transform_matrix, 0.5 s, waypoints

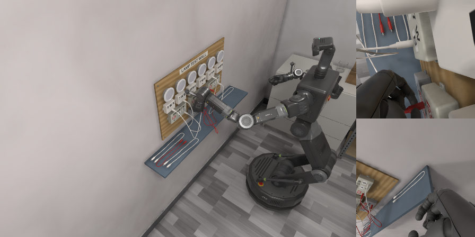R 312 -207 1011, 8 100 -6, 94 -9 -33, 9, tips 18 30 107, 18 64 108, 7 43 74, -10 41 66, -22 39 60. L 603 437 1069, 51 -68 -52, 6 -58 82, 0, tips 17 -36 106, 18 -56 108, 7 -45 63, -10 -43 55, -22 -42 51. Base. Camera -176 1490 2149, 50 -54 -68, -77 -64 -5
right matrix: 0.329 0.941 0.080 0.312 0.027 -0.094 0.995 -0.207 0.944 -0.325 -0.056 1.011; gripper: 0.009; thumb: 0.018 0.030 0.107; index: 0.018 0.064 0.108; middle: 0.007 0.043 0.074; ring: -0.010 0.041 0.066; little: -0.022 0.039 0.060
left matrix: 0.857 0.063 0.511 0.603 0.449 -0.575 -0.683 0.437 0.251 0.815 -0.522 1.069; gripper: 0.000; thumb: 0.017 -0.036 0.106; index: 0.018 -0.056 0.108; middle: 0.007 -0.045 0.063; ring: -0.010 -0.043 0.055; little: -0.022 -0.042 0.051
base: 0.000 0.000 0.000

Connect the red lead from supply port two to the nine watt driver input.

right matrix: 0.330 0.941 0.079 0.314 0.028 -0.094 0.995 -0.207 0.943 -0.327 -0.057 1.011; thumb: 0.018 0.030 0.106; middle: 0.007 0.043 0.073; ring: -0.010 0.041 0.065; little: -0.021 0.039 0.059
left matrix: 0.855 0.056 0.515 0.611 0.450 -0.574 -0.684 0.438 0.257 0.817 -0.517 1.071; thumb: 0.022 -0.055 0.094; index: 0.023 -0.039 0.094; middle: 0.007 -0.044 0.062; ring: -0.010 -0.044 0.055; little: -0.022 -0.042 0.050
